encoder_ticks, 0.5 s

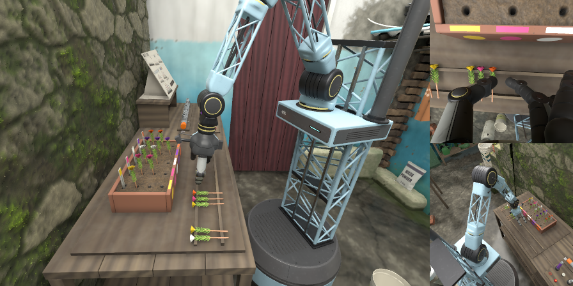R joints -18 36 -8 122 20 15 100, 632 111 83, 14 3 -99, -29 -95 -7, 16, tips 0 -21 176, 30 123 158, 0 19 178, -30 118 163. Torso joints 550. Camera 812 753 553, -31 -84 -44, -94 33 4
1848,2462,1956,3432,2274,2218,3182,16,0,-21,176,30,123,158,0,19,178,-30,118,163,550

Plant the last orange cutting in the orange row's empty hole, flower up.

1856,2552,1977,3268,2201,2511,3241,16,0,-21,176,30,125,156,0,19,178,-30,121,160,550
